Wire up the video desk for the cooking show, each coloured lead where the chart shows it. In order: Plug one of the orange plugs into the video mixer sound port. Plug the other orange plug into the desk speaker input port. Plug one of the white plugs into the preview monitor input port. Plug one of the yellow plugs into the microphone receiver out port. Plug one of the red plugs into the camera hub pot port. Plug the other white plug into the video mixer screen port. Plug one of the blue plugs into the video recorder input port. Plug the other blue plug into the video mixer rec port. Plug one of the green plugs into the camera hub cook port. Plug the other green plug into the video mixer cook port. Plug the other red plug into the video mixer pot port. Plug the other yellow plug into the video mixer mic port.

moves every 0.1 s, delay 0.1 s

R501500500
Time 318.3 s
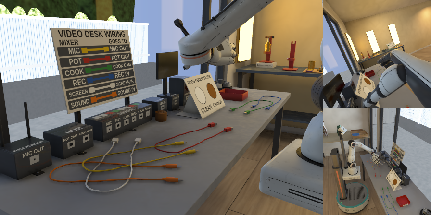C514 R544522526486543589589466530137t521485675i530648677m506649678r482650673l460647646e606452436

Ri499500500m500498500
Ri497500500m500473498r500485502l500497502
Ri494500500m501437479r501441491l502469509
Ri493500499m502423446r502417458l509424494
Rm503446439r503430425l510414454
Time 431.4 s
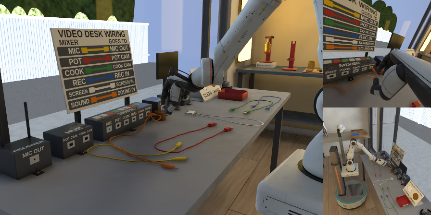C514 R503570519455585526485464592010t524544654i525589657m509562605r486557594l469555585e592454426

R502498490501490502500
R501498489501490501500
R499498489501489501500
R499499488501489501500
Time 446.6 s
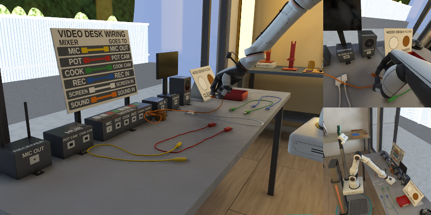C514 R568578601459591490478500597000t522553655i527577657m510564589r486561579l469560572e651454515

R487498519501517500500
R487499519501518500500
R486500518501518500500
R486502517501517500500
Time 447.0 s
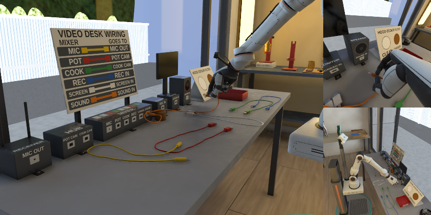C514 R563579610458591501504500600000t522553655i527577657m510564589r486561579l469560572e645457518

R486504517501515500500
R486507517501512500500
R487510514501507500500
R490512508
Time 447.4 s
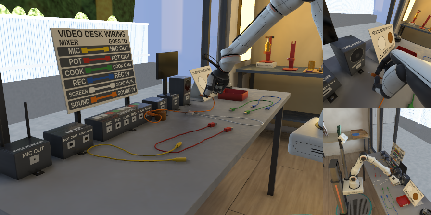C514 R557581619459591511526500597000t522553655i527577657m510564589r486561579l469560572e636461524

R495507504
Rt504518491i503482488
Rt504517491i503483489
Rt503513494i502487492m500501499r500501499l500500499
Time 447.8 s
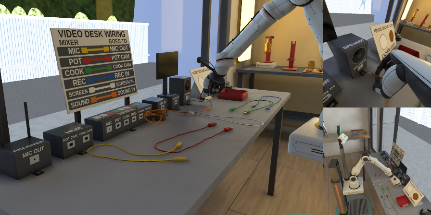C514 R554584621460591512528500596000t522553655i527577657m510564589r486561579l469560572e632463527

Rt502509496i502490494
R502498498r500500499
R509493494l501500500
R518487489500502500500
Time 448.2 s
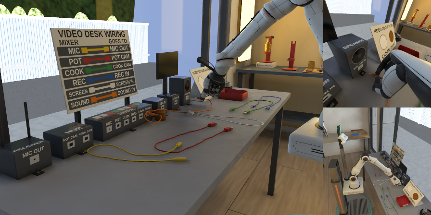C514 R554584621460591512528500596000t522553655i526577658m510565588r486562578l468560571e633463526

R529483481500506499500m500499501l501500501
R536482474499510497500t502510495i502489493r500500501
R539483471498513496500t503512494i503487492
R539485469498514496500t503514493i503485490
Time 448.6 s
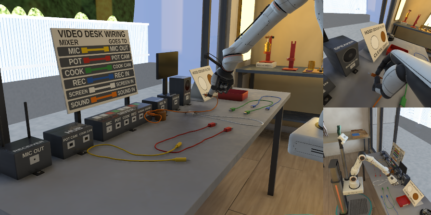C514 R566578614462591516536499593000t522553655i526577657m510564588r486561579l468560572e641457518

R540486470497514495500t503516492i504483489
R541486472496515495500t503518491i502482488
R543487477496515495500t503520489i502481487
R545489484496515496500t503520490i504480487
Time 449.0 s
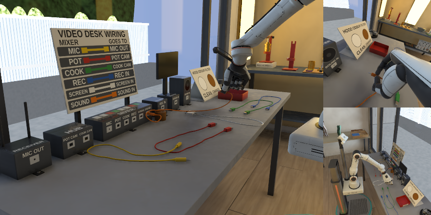C514 R584572601471593520555499583000t522553655i526577657m510564589r486561580l469560572e652453507

R548489494496515496500
R548491503496514496500
R544493509496512496500
R538495513497510497500
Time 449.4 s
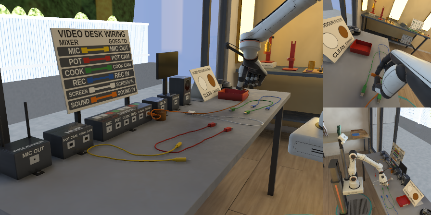C514 R604567598479595521572500570000t522553655i527577657m510564589r486561580l469560572e660451501

R528496513498506498500
R519498509
R510499504
R504499501
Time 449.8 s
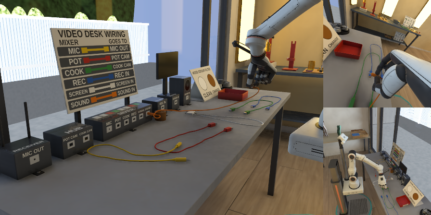C514 R617566603483597520578501563000t522553655i527577658m510564589r486561580l469560572e662451500

Rt502515492i502484489r499500499
Rt502511495i502488492m500501498r499501498l500500499
Rt501509496i500490494m500501499
Rr500500499l501500500
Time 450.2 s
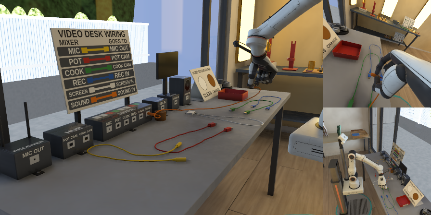C514 R618566603484597520578500563000t523553655i530577657m510564588r485562579l468560572e662451500

R500500500m500499501
hold
R500500500
hold
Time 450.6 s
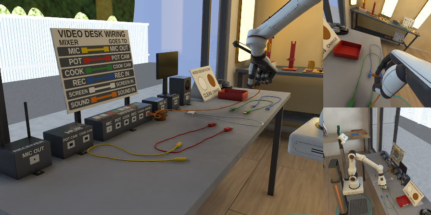C514 R617566603484597520578500563000t522553655i526577658m510564588r485562578l469560571e662451500

hold
hold
hold
R505500502500502500500
R510501505500503500500
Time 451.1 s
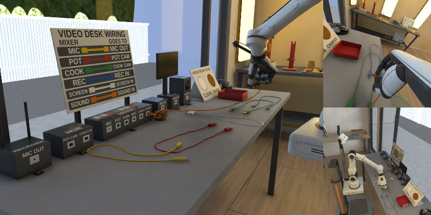C514 R617566603484597520578500563000t522553655i526577658m510564588r485562578l469560571e662451500

R515501508500505500500
R518501510500507500500
R520501511501508500500
R520501512501508500500
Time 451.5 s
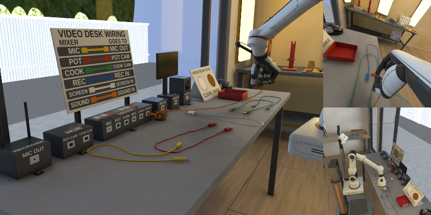C514 R623567606485597521582500557000t522553655i526577658m510564588r485562578l469560571e661452502

R518501511500507499500
R516501509500506499500
R513500506501505499500i502489493r500500501
R509500504501503500500
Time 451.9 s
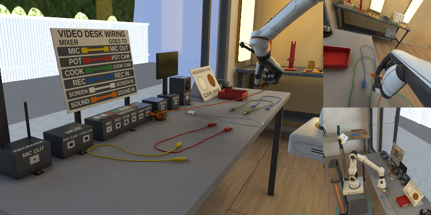C514 R631567611487597522588500548000t522553655i526577658m510564588r485562578l469560571e659452505

R505500502
R502500501500501499500
hold
R500499500
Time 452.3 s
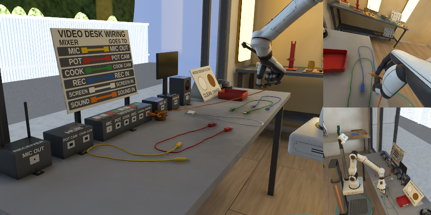C514 R634568612488597523589500545000t522552655i526577658m510564588r486562579l469560572e659452505

Rt502511495i503487492
hold
R498500498t501509496i502489493
R490503492i500490494
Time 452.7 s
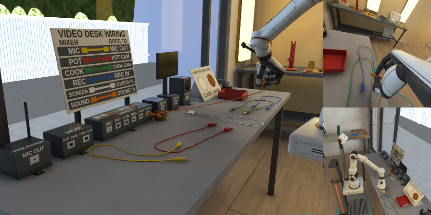C514 R634567612489597523589499545000t523552655i528577658m510564588r486562579l469560572e659452506

R479506486501498501500
R468509479501493501500i501489493
R461511475501489501500t502511495i503487492
R458513472502487502500t502514493i503485490
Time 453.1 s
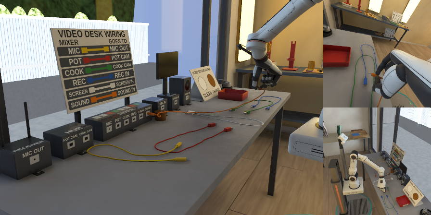C514 R625570607487596524587499548000t522552655i526577658m510564588r486562579l469560572e658452505

R457513473502485503500t503516493i504483489
R456512475502484503500t503518491i503482487
R455512479501484503500t503519490i504480486
R453513486501485503500t503520490
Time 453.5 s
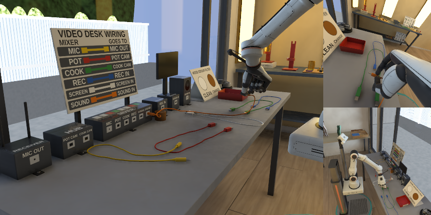C514 R606575596481595525576498565000t522553655i526577658m510564588r486562579l469560572e656452503

R451512495501485504500
R452511506500485504500
R453509516500485504500
R457507526500485504500
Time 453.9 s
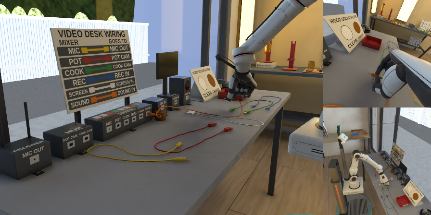C514 R584581593473594521560499580000t522553655i526577658m510564588r486562579l469560572e648454507

R462505533501485504500
R466504540502484504500
R469504541502485504500
R473502537502488504500
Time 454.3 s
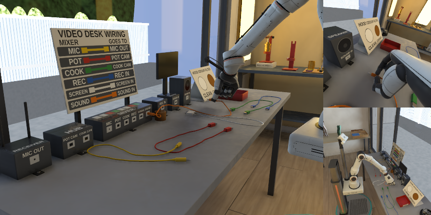C514 R566584606465592515540500592000t522553655i526577658m510564588r486562579l469560572e639458517

R477500531502492504500
R481499523
R486499515501499502500
R493498507501500501500
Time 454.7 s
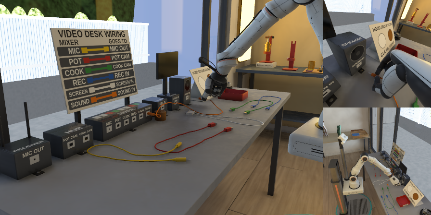C514 R555585619460591511528501596000t522553655i526577658m510564588r486562579l469560572e633463526

Rt503519490
Rt502515493i503484489m500501500r500500499
Rt501510496i502488492m500501499r500501498l500500499
Rt501508496i502489493
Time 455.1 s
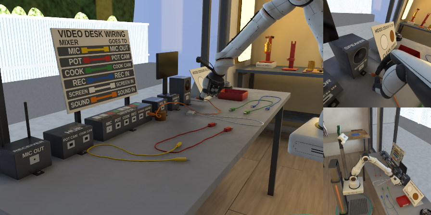C514 R553584621459591511528500596000t522553655i527577658m510564588r486561579l469560572e632464527

Rr499500500
Rt501509496m500499501l501500501
R501498500
hold
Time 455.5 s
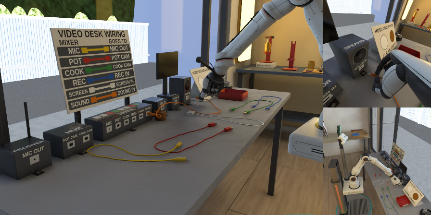C514 R553584621459591512528500596000t522552655i528577658m510565588r485562578l468560571e632464527

hold
hold
R498499500500503499500
R496500500500507498500
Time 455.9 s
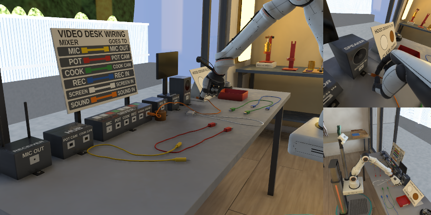C514 R553584621459591512528500596000t522552655i528577658m510564588r485562579l468560572e632464527

R493501500499510496500t501510496
R491500501499512496500t501512495i501487492
R491500501499513495500t502514494i502485490
R492500501499513495500t503516492i503483488
